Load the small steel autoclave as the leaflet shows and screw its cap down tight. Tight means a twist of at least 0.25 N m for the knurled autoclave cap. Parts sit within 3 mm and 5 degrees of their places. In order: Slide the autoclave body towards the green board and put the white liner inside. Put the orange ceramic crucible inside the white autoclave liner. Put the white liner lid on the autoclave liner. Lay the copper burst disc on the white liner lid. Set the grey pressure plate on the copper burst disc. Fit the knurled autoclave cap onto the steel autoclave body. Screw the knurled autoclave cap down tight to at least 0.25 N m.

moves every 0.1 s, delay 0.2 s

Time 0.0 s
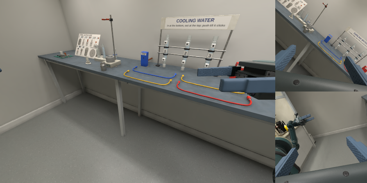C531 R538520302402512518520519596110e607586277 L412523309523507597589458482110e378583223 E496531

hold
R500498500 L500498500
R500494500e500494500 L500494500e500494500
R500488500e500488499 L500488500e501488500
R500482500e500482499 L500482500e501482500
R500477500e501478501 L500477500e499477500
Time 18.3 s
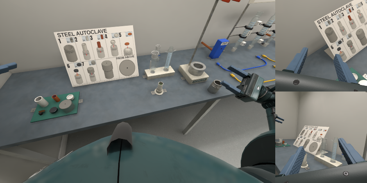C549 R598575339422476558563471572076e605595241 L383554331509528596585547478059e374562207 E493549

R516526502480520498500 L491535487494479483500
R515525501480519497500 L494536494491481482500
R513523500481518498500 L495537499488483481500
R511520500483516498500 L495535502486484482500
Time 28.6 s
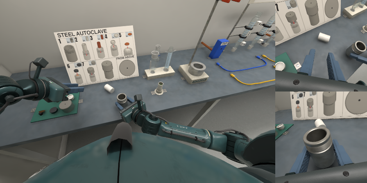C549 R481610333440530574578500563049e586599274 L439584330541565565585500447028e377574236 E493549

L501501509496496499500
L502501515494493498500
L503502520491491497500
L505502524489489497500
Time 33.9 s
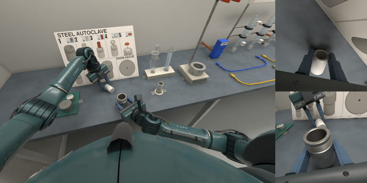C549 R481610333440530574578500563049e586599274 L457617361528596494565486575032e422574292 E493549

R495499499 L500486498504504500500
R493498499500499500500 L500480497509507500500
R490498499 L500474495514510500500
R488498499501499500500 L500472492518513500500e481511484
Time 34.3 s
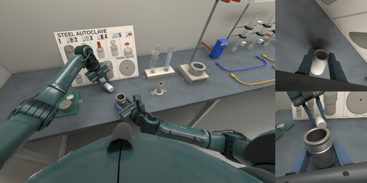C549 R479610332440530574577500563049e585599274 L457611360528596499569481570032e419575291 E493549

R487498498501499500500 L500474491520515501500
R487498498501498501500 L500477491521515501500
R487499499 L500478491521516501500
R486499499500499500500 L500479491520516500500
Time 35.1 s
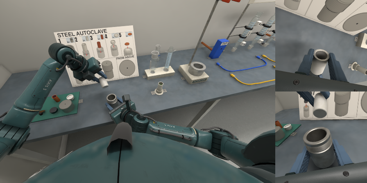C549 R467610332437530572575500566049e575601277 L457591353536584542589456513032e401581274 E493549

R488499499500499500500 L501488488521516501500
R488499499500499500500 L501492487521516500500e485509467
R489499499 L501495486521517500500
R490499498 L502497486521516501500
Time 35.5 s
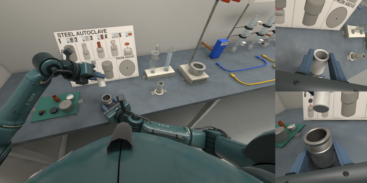C549 R461610331436530571574500567049e570602278 L458586347547568557588458477032e394584262 E493549

R492500499 L502497486522516501500
R493500499500499500500 L502497485522516501500
R494500499 L501498484521516501500
R496499499 L502498484520516501500
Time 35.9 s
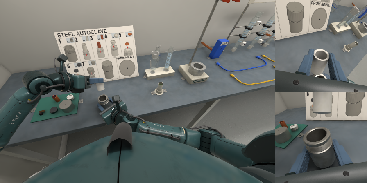C549 R457611331435530570573500568049e566602279 L458584341561548563579472446032e387585247 E493549

R498499499 L502499484519515500500
R499499500 L502501484517513500500
L501504485514510501500
L501506486510507501500
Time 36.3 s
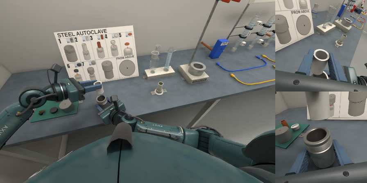C549 R456611331435530570573500568049e565602279 L458584334574531560565491425032e383583236 E493549

L501505490506505500500
L501503493503503500500
L501502497
R500499499 L501501499501501501500
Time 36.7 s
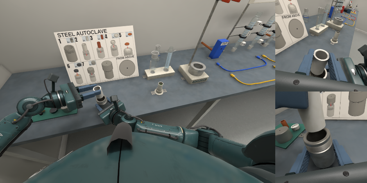C549 R456611331435530570573500568049e565602279 L459586330578525558560499420032e384583231 E493549

hold
L500499500500500500500
hold
hold
R500499500 L500501499
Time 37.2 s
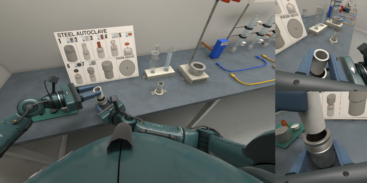C549 R456611331435530570573500568049e565602279 L459586330578525557559500419032e384584231 E493549

R500500500 L500502499
R500501500 L500503500
R500502499 L501503500
R500501499 L501503499
R500501499 L500502499
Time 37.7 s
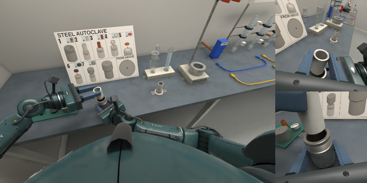C549 R456612331435530570573500568049e565602278 L459587330578525557559500419032e384584230 E493549

R501501500 L500502500
R501502500 L500503500
R500502500 L500503500
R500502500 L500502500
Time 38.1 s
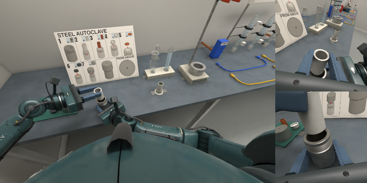C549 R456613331435530570573500568049e565602278 L459589330578525557559500419032e384584230 E493549

R500499500 L500499500
hold
L500499500
hold
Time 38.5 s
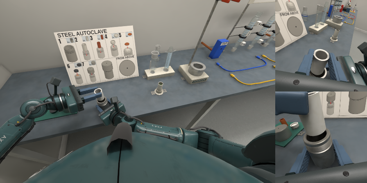C549 R456613331435530570573500568049e565602278 L459589330578525557559500419032e384585230 E493549

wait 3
L501500499
L501501497
L501503497
L501505498
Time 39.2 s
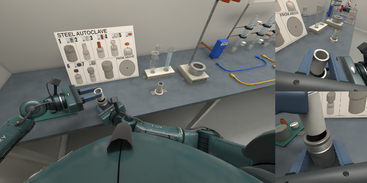C549 R456613331435530570573500568049e565602278 L459589329578525557559500419032e384585230 E493549

L501506499
L500506499
L500505500
L500505500
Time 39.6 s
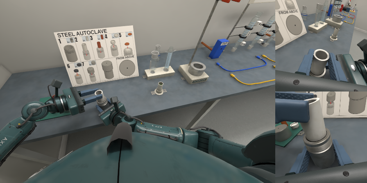C549 R456613331435530570573500568049e565602278 L459592329578525557559500419032e385585229 E493549

L500505500
L500506500
L500506500
L500506500
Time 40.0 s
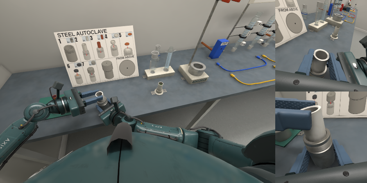C549 R456613331435530570573500568049e565602278 L459594329578525557559500419032e386586228 E493549

L500505500
L500505499
L500506499
L500506500
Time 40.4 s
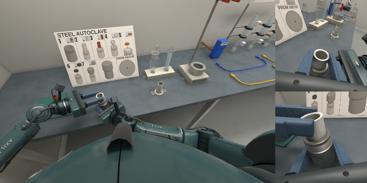C549 R456613331435530570573500568049e565602278 L459596329578525557559500419032e387587228 E493549

L500505500
L500505500
L500504500
L500502500
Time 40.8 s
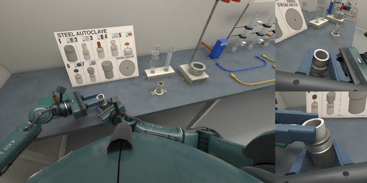C549 R456613331435530570573500568049e565602278 L459599329578525557559500420032e388588227 E493549

hold
hold
L500500500501500500510
L500500500501500500509
L500500499500500500500
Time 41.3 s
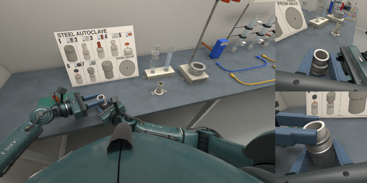C549 R456613331435530570573500568049e565602278 L459599329578525558559500420038e388589227 E493549

hold
hold
L499497499
L497494498
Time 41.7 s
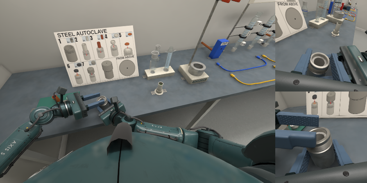C549 R456613331435530570573500568049e565602278 L459599329578525558559500420041e388589227 E493549

L493491498499499500500
L489488497499497500497
L481488499497493501500
L474491501495489502500
